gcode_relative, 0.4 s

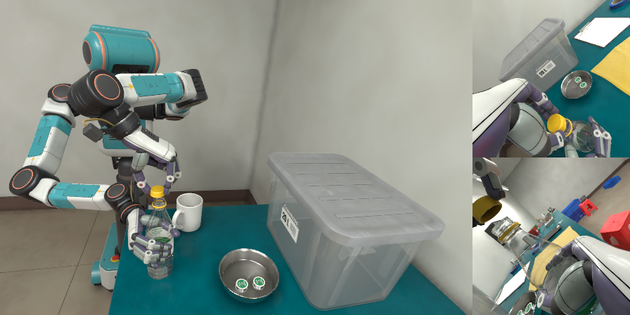R 679 178 105, 41 90 -11, 91 -42 -3, 32, tips 16 24 120, 21 71 122, 4 71 121, -12 75 119, -27 90 104. L 662 149 242, 0 0 -100, 0 -100 0, 24, tips 15 -27 122, 23 -66 123, 6 -65 123, -8 -28 64, -17 -31 56. Camera 1163 166 541, -88 27 -40, 24 96 11

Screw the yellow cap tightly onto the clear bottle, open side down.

T1 G91 G1 X0.0 Y0.0 Z0.0 A0.0 B0.0 C0.0 S17.0
T2 G91 G1 X-0.7 Y1.7 Z-5.4 A0.0 B0.0 C0.0 S8.9
